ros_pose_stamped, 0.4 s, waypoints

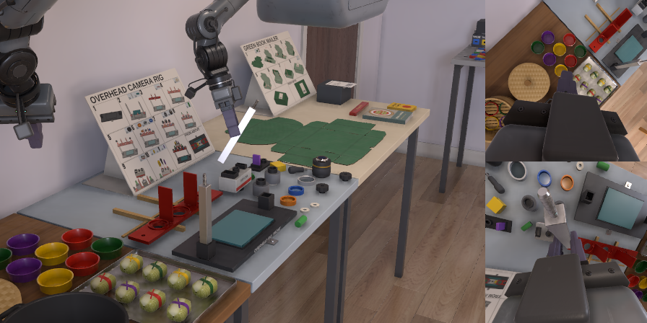R 325 -207 962, -35 2 -94, -42 89 17, 19. L 376 421 1118, 33 -46 -83, -81 -59 0, 0. Base. Camera -474 1170 1480, 46 -81 -35, -87 -49 0
right_pose: {position: {x: 0.3251, y: -0.2075, z: 0.9620}, orientation: {x: 0.231, y: -0.957, z: -0.050, w: 0.168}}
right_gripper: {position: 0.0193}
left_pose: {position: {x: 0.3757, y: 0.4208, z: 1.1177}, orientation: {x: 0.851, y: -0.435, z: 0.262, w: 0.135}}
left_gripper: {position: 0.0000}
base: {forward: 0.0000, left: 0.0000, turn_left: 0.000}

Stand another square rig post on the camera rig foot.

right_pose: {position: {x: 0.2285, y: -0.1589, z: 0.9528}, orientation: {x: 0.042, y: -0.929, z: -0.001, w: 0.367}}
right_gripper: {position: 0.0093}
left_pose: {position: {x: 0.3757, y: 0.4207, z: 1.1178}, orientation: {x: 0.851, y: -0.435, z: 0.263, w: 0.135}}
left_gripper: {position: 0.0003}
base: {forward: 0.0002, left: 0.0002, turn_left: 0.000}
